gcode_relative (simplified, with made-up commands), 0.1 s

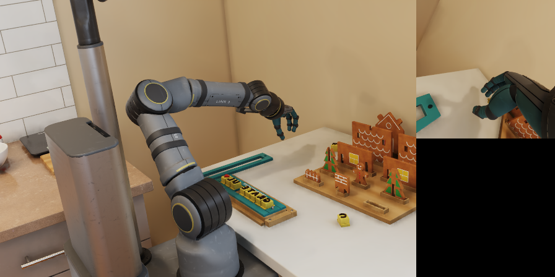R 491 271 86, 22 13 -97, 92 29 25, 32, tips 13 17 104, 18 61 105, 3 62 106. Base. Camera -356 -877 618, 43 83 -35, 86 -49 -12

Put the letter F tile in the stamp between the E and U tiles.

G91 G1 X12.4 Y-4.3 Z-0.1 A2.7 B0.6 C-7.9 S32.5
